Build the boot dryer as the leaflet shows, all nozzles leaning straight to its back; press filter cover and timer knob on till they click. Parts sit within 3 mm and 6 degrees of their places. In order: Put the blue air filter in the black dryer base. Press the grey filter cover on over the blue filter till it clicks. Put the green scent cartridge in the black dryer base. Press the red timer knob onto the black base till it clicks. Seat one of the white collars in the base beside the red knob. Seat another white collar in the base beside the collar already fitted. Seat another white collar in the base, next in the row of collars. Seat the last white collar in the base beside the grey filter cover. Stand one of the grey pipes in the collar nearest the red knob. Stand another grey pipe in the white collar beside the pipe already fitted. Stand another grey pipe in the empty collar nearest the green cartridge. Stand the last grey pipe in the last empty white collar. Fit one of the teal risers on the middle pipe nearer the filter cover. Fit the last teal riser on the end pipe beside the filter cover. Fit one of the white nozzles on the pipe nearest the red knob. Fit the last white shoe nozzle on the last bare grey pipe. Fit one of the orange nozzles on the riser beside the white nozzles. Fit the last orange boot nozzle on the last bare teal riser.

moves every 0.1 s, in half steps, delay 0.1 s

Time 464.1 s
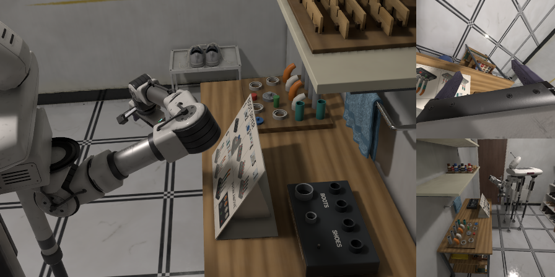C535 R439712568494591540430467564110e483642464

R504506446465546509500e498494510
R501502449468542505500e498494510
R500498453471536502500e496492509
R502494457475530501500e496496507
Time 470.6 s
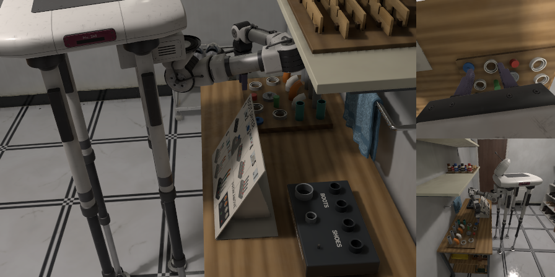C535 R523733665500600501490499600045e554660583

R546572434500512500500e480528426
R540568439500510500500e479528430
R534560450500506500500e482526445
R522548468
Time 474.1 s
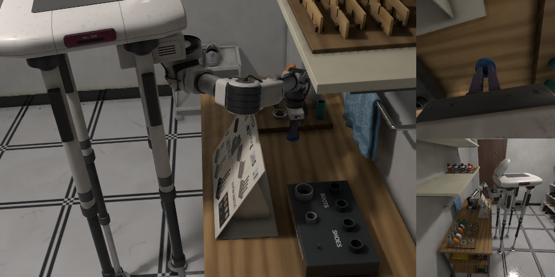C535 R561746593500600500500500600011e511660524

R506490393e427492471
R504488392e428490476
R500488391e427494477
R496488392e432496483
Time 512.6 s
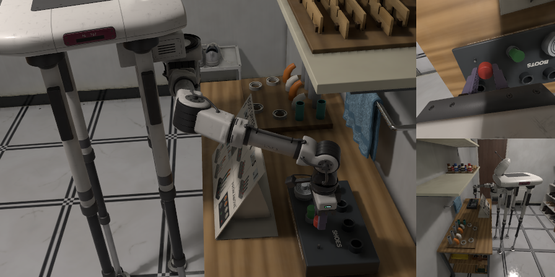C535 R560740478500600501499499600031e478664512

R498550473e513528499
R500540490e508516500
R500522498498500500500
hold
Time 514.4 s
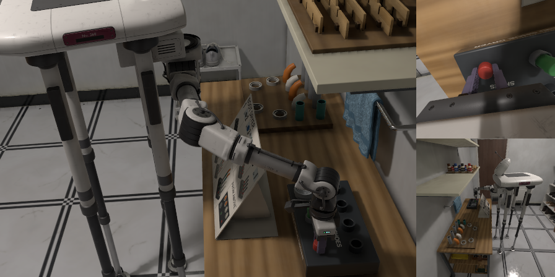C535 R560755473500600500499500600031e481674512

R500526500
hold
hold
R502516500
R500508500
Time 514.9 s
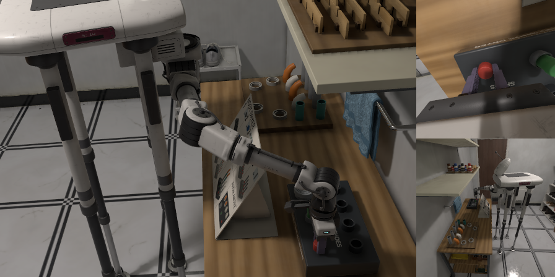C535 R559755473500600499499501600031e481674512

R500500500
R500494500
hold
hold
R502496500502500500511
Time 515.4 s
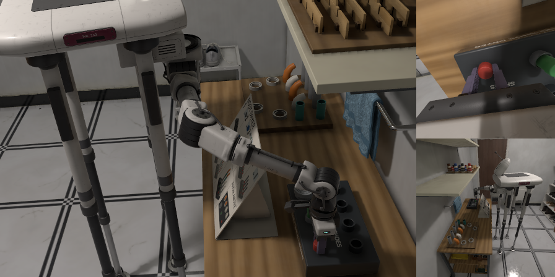C535 R559755473500600499499501600031e481674512

R502500500
hold
hold
R500502502500500500500
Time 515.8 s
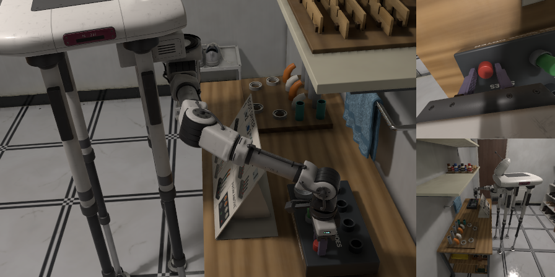C535 R560755473500600500499500600042e481674512

hold
hold
hold
R500480500e498482502
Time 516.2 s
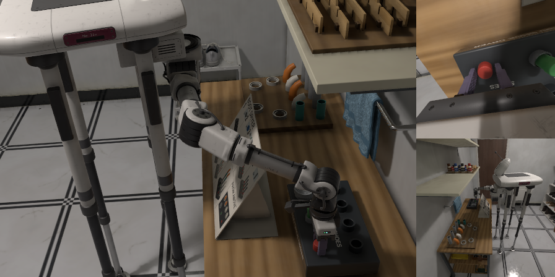C535 R560755473500600500499500600042e481674512

R500456502e496470501
R500436510e489460502
R501434525e485458503
R505442550e481456504
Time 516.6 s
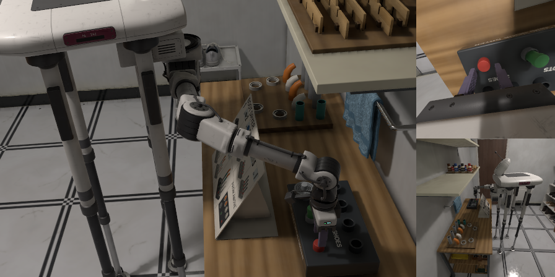C535 R560745474500600500499500600042e480669512

R507456577e479462503
R507476598e479468503
R507492606500500498500e481472504
R508502610e489478504
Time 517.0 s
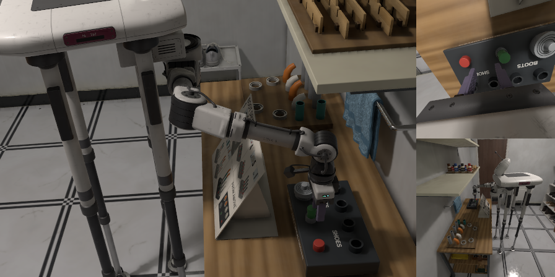C535 R561738491500600499499501600042e476661512

R508504612502500498535e495484503
R507506614503500497500e499484504
R505506614e505482505
R504506612500500498500
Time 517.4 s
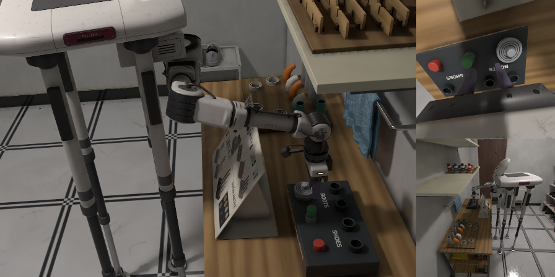C535 R563739515502600499499501600042e474656513

R506506612500500498500
R504508612501500496500e523490505
R501506613e529488507
R502506611501500496500e535490508
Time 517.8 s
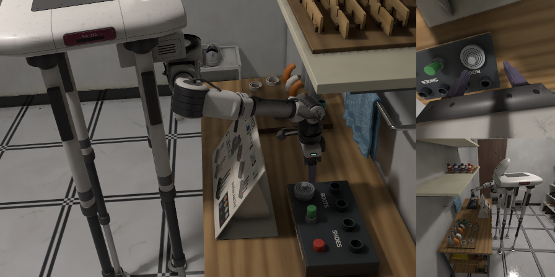C535 R563740541505600499500501600077e479653515

R501506613e541494507
R500506611501500496500e549494511
R499506613e555496512
R497506612e562500516
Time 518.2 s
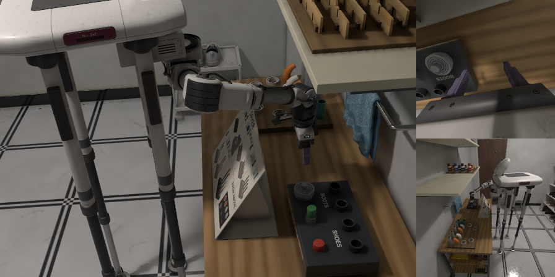C535 R564741561507600499500501600077e486651516

R497506612500500498500e569500522
R497506612501500496500e572498526
R496506610e577504532
R495506612501498496500e580506536
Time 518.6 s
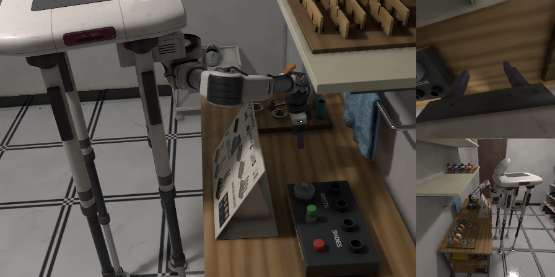C535 R563743585509600499500501600077e501651521

R495506612e584506546
R493506611500500498500e587508552
R492506609500500498500e585510558
R491506611501500496500e585510568
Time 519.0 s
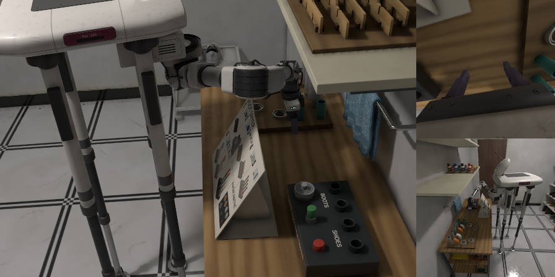C535 R562744608511599499500501600077e519652531

R491506611e582512574
R491506611e579516579
R491508611500500498500e575518587
R490514610e569520593
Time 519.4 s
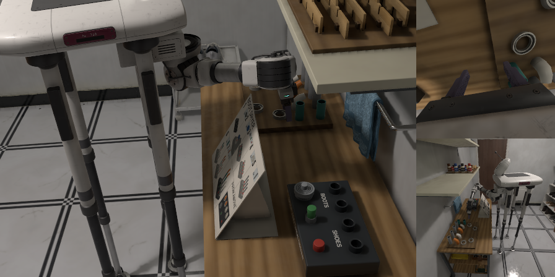C535 R561745632513599499500501600077e536655546

R489520604500500498500e561526594
R488530588e549530585
R490540570e538532570
R495540542e523528544
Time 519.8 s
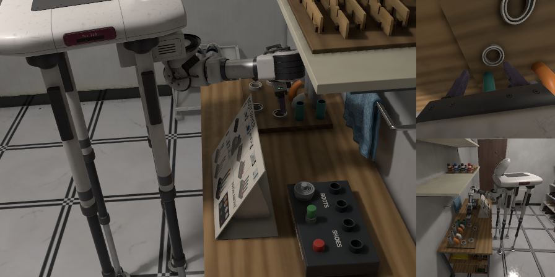C535 R558750652514599499500501600077e549660566

R498534518
R499520504
hold
hold
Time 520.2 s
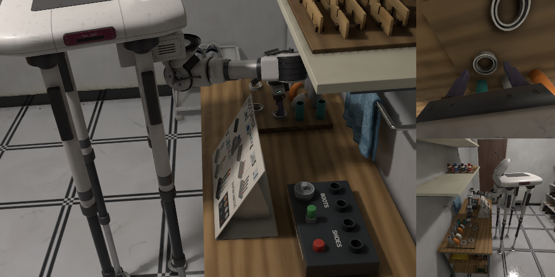C535 R558756656514599499500501600077e553665572

R500500500
R500502500
R500516500500500498500
R502528500
R500532500
R500526500500500500471
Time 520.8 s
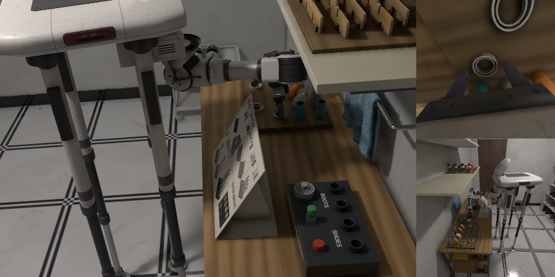C535 R558759656515599500500501600077e553667573

R500516500
hold
R500502500
hold
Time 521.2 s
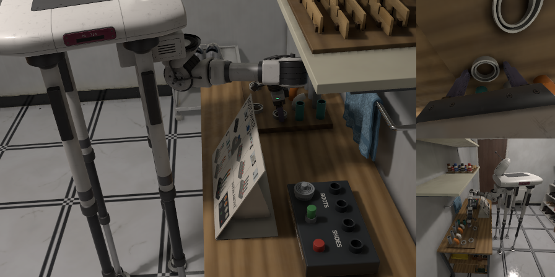C535 R558763656515599499500501600068e554670573

hold
hold
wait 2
R500480498e497482495
R502460490e492468490
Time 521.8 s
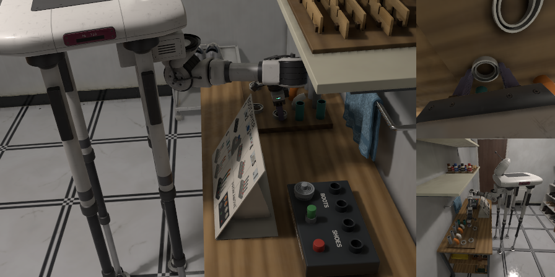C535 R558763656515599500500501600057e554670573

R507450467e481458465
R515452442
R521462415
R525474397e443470405
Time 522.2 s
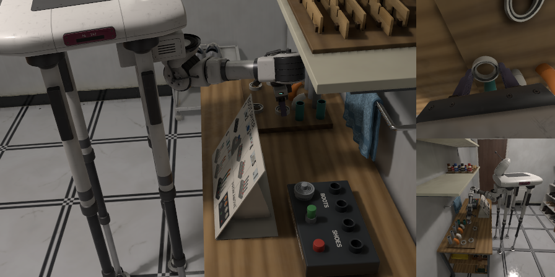C535 R560753647515599500500500600057e550662566

R527486389500502500500e436474404
R525490387e431478413
R525492387500502500500e428480420
R524492386e424482426
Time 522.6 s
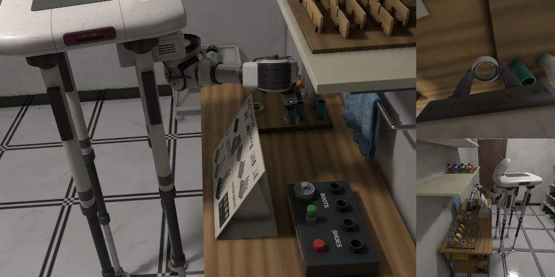C535 R565750624515599500500500600057e537657546

R524492386500502500500e423484433
R524494386e423490440
R524494386500504500500e424490448
R522492386e426490455
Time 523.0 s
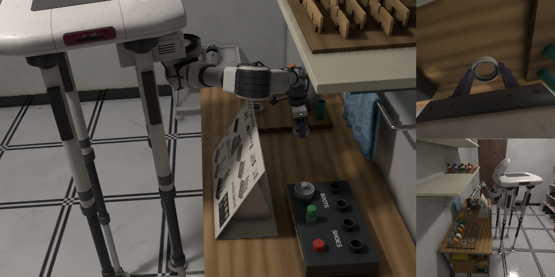C535 R570748600515599500501500600057e520654531

R520492386e429492461
R520492384498502500500e434496467
R520494386e439500472
R520494386500504500500e444502475
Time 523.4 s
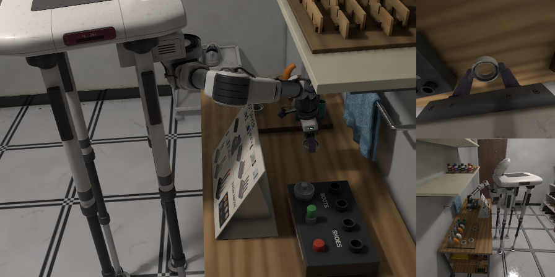C535 R574747576515599499503500600057e505652523

R518494385e448506478
R518492385e455508482
R516492385498502500500e460510485
R516492385498504500500e468510489
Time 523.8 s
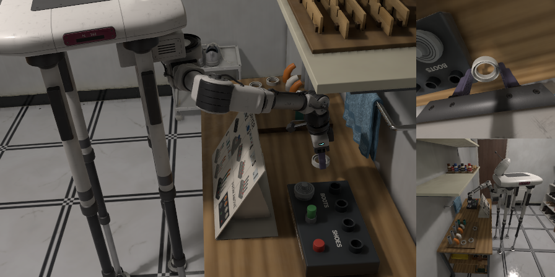C535 R578745549514599499505500600057e492654517

R514494384e474514490
R514494384e477516491
R514492384500502500500e486522491
R512492384e491518494
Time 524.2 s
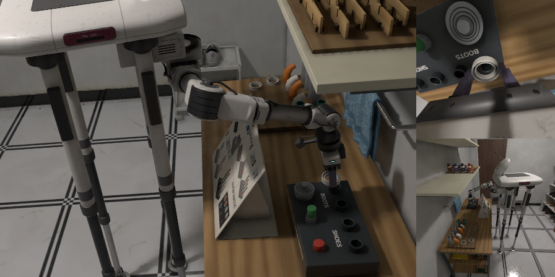C535 R581744527514599499506500600057e488656515

R512492384498502500500
R510494383498502500500
R510492383498504500500e509524498
R509494385e520524500
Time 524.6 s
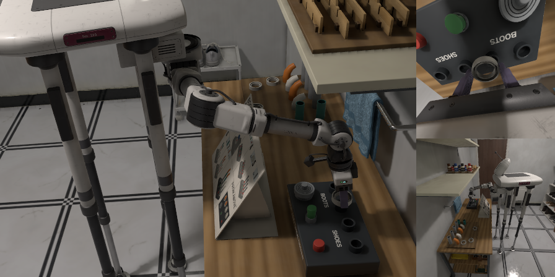C535 R583742503514599499508500600057e487662514

R509496385e530526503
R507502387e536530506
R506510401
R503520423498502500500
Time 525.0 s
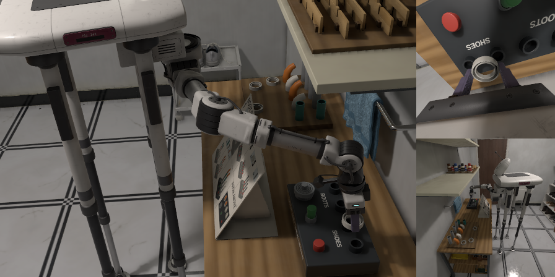C535 R584741479514599499509500600057e493667515

R502526453
R502528480
R503518495
hold
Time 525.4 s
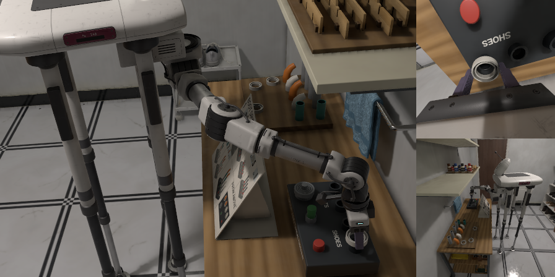C535 R585747471514599498510500600057e498674516

R500500500
hold
hold
R500504500
R500508500
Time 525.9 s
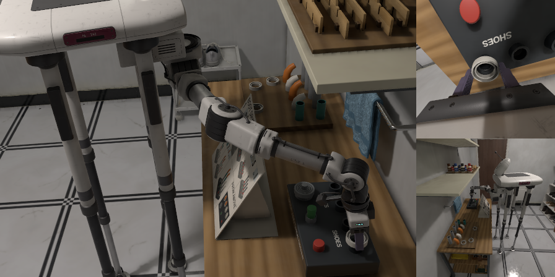C535 R585747471514599498510501600057e499674516

R500514500
R500518500
R500522500
R500524500
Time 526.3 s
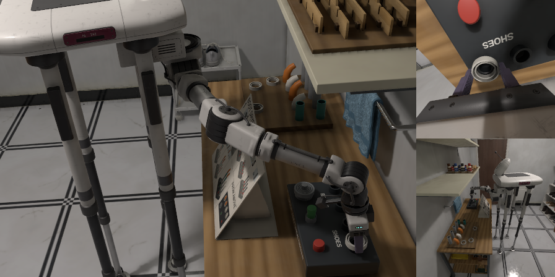C535 R585750471514599498510500600057e499676516

R500528502
R500526502
R500516500
hold
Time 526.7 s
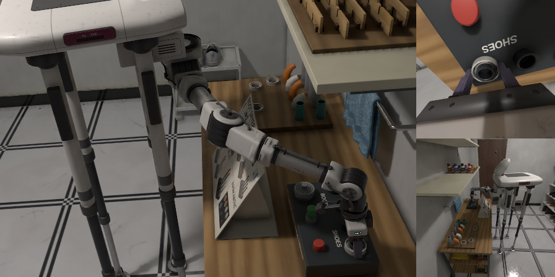C535 R585755471514599498510500600057e499679516

hold
R500502500500500500510
R500500498500500500508e504492501
hold
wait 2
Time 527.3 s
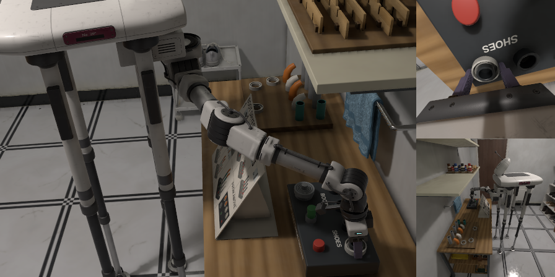C535 R585755471514599498510500600064e500678516

hold
hold
hold
R500478500
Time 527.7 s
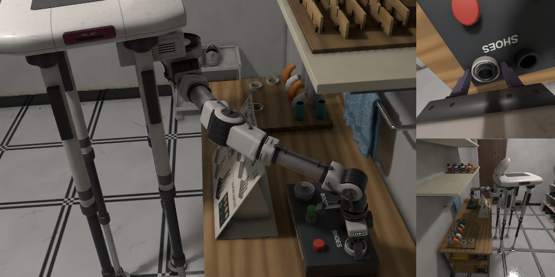C535 R585755471514599498510500600065e500678516

R499456504
R498446518
R496450538
R493462568
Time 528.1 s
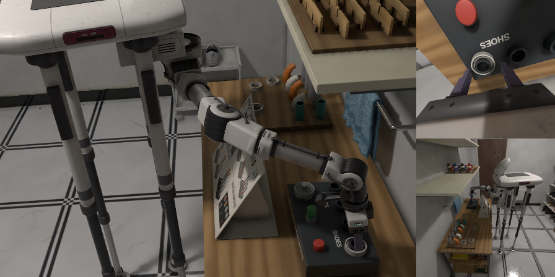C535 R584747473514599498510501600065e498674516

R489474594502498502500e459458493
R486488610e462460496
R484498615e470466497
R484502617502498502500e476472499
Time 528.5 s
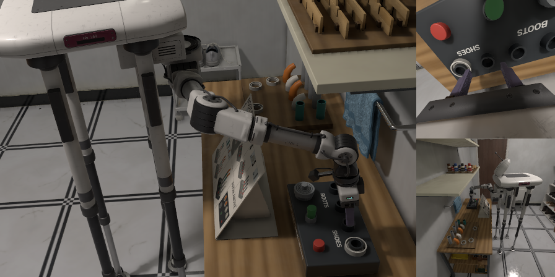C535 R582742493513599498509501600065e489666514

R484506617502498502512e487476501
R484506615502498502500e493472505
R482506615e501472506
R482506615501498504500e507480506
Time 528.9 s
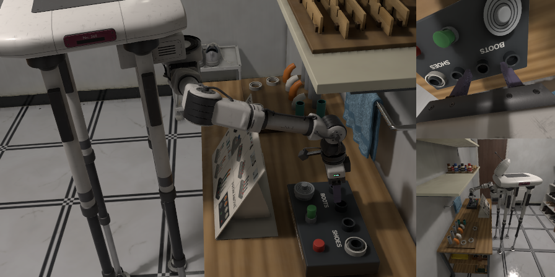C535 R578743520512599498508501600076e485658515

R482506615e515482507
R482506615502498502500e520480511
R480504614502498502500e524482512
R480504614501498504500e534482514
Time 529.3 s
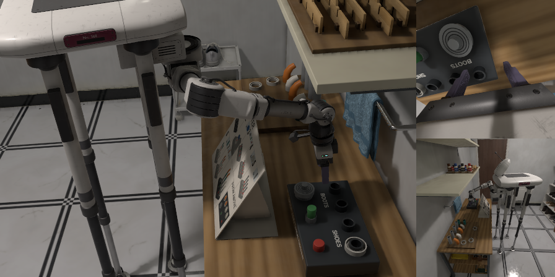C535 R575744541510599498507501600077e488655516

R478504614501498504500e538486515
R478506616e542490516
R476506614502496502500e541514509
R475504613501496504500e547530509
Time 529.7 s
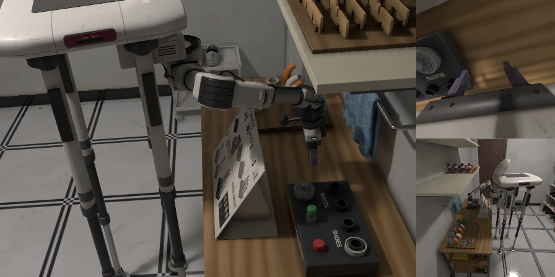C535 R571745565509600498506501600077e495652519

R475506613e554524514
R475504613502498502500e564508527
R473506613502498502500e568502534
R473506611501498504500e575506541
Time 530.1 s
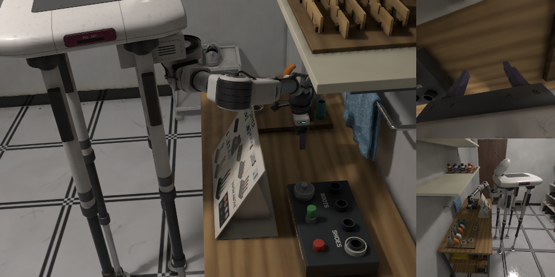C535 R566746589506600499504501600077e507655523

R471506610e577508548
R469504612502498502500e578506556
R465504611500496502500
R465504609
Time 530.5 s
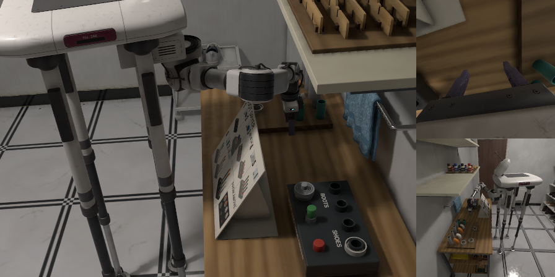C535 R559747612505600499502501600077e523656533

R465504609501498504500
R463506609e573516584
R461506608502498502500e568512589
R457504607e562512596
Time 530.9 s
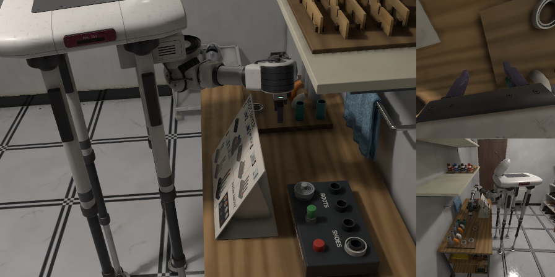C535 R552749635503600499501501600077e539660548

R455504607502498502500e557520603
R452508604e550520606
R451512600e542520606
R454518588500498502500e533522600
